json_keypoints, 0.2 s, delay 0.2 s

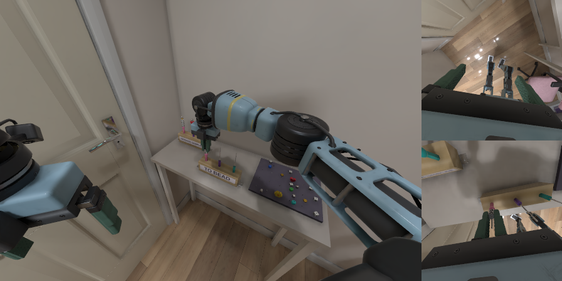R 665 -125 935, 0 0 -100, -68 -74 0, 11. L 329 160 1097, 0 0 -100, 0 -100 0, 110. Base. Camera 194 -22 1335, 78 -20 -59, -25 -97 0
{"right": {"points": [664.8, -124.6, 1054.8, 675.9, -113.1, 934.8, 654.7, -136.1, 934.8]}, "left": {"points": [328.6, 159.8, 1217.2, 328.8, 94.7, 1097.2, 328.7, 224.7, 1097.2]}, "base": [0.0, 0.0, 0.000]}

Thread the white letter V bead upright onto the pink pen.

{"right": {"points": [665.2, -124.6, 1054.6, 681.3, -107.5, 934.7, 649.9, -141.5, 934.6]}, "left": {"points": [329.1, 159.7, 1217.1, 329.2, 94.7, 1097.2, 329.1, 224.7, 1097.1]}, "base": [0.1, 0.0, 0.000]}
